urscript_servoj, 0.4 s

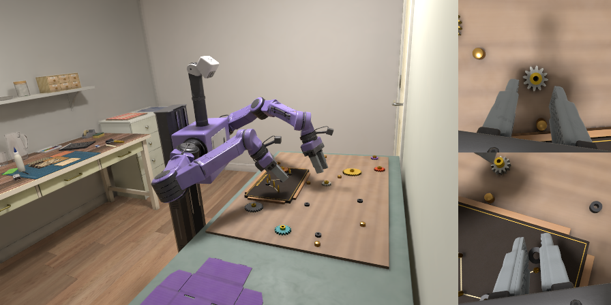R joints 75 82 122 135 -76 -86 -119, 472 -245 888, 58 19 -79, 32 -95 0, 18. L joints 119 -15 58 48 -34 -76 -124, 613 -131 880, 35 -14 -93, -36 -93 0, 38. Torso joints 555. Base. Camera 650 -1317 1356, -32 89 -31, 95 31 -11
servoj([1.3056, 1.4292, 2.1349, 2.3580, -1.3250, -1.5074, -2.0737]) # right
rq_move(207) # right
servoj([2.0723, -0.2585, 1.0132, 0.8373, -0.5910, -1.3339, -2.1711]) # left
rq_move(152) # left
set_torso([0.555])
set_base([0.000, 0.000, 0.0000])

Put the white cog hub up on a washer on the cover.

servoj([1.2914, 1.5030, 2.1204, 2.4240, -1.3290, -1.4440, -2.1082]) # right
rq_move(255) # right
servoj([1.9822, -0.3091, 0.9768, 0.7456, -0.6648, -1.2251, -2.2492]) # left
set_base([0.000, 0.000, -0.0002])
